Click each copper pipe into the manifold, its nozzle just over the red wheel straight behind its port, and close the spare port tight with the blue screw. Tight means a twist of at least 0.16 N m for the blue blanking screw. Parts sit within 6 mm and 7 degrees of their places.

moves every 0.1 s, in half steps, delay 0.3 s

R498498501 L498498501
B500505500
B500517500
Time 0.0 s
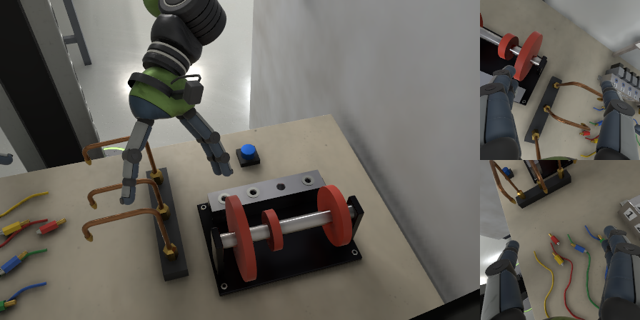C550 R408628339568573501490511401126t500425646i512574647m488574647e333573399 L482615339516576437420473447126t500575645i512426647m488426647e434575452

B500531500
B500539500
B500537500
B500526500
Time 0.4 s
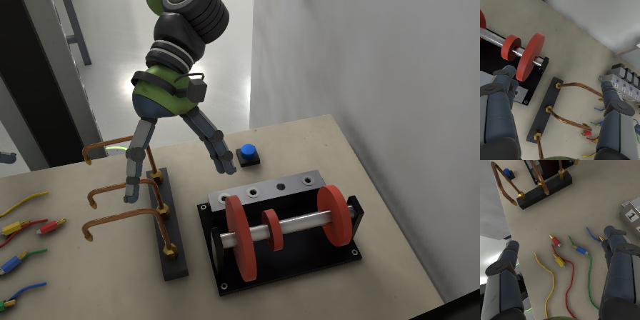C550 R410628340569573501490511401126t500425646i512574647m488574647e335573400 L484614340517576437420473446126t500575645i512426647m488426647e436575454

hold
hold
hold
hold
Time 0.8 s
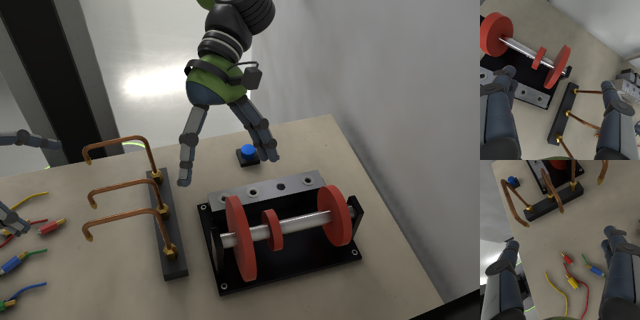C550 R426628347567574501490510401126t500425646i512574647m488574647e348573406 L501615347515576437420472447126t500575645i512426647m488426647e450575459

hold
hold
hold
hold
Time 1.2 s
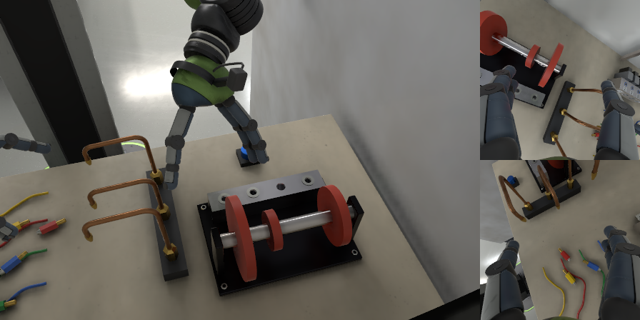C550 R421628345569573501490511401126t500425646i512574647m488574647e348573405 L495614345517576437420473447126t500575645i512426647m488426647e449575459

hold
hold
hold
hold
